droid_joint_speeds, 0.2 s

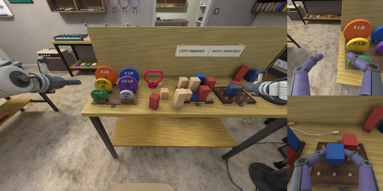R joints 106 75 -109 87 -27 -8 -170, 592 -536 75, 83 -1 -55, -1 -100 0, 36, tips 0 -26 145, 0 26 146. L joints 142 51 -125 131 -66 -31 -99, 503 343 159, 82 10 -57, 12 -99 0, 60, tips 0 39 146, 0 -38 147. Torso joints 366. Base. Head 0 41. Camera 119 0 423, 75 0 -66, 0 -100 0

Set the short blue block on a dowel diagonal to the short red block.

[0.05, 0.01, 0.03, 0.04, -0.08, -0.02, 0.02, 0.76, 0.000, -0.095, 0.030, 0.000, 0.141, 0.050, 0.00, 0.01, 0.00, 0.01, 0.00, 0.00, 0.00, 0.52, 0.000, 0.000, 0.000, 0.000, 0.000, 0.000, 0.000, 0.000, 0.000, 0.00, 0.00, 0.00]
